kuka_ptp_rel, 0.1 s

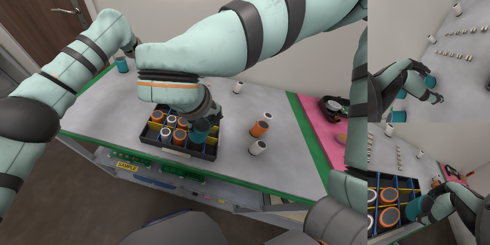R joints 143 54 -100 129 -111 128 -54, 385 -147 148, 0 0 -100, 20 -98 0, 47, tips 13 7 104, 18 67 105, 3 67 105. L joints 100 18 -42 47 92 -84 17, 693 -54 114, 0 0 -100, -64 77 0, 62, tips 12 -2 105, 18 -76 105, 3 -77 105. Torso joints 135. Base. Head -17 38. Camera 219 -26 413, 56 -23 -80, -28 -96 8

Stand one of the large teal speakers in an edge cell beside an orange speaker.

R: PTP_REL {A1 -0.62, A2 -0.34, A3 -0.40, A4 -0.57, A5 0.16, A6 -0.18, A7 -0.64}
R: GRIP(32.1)
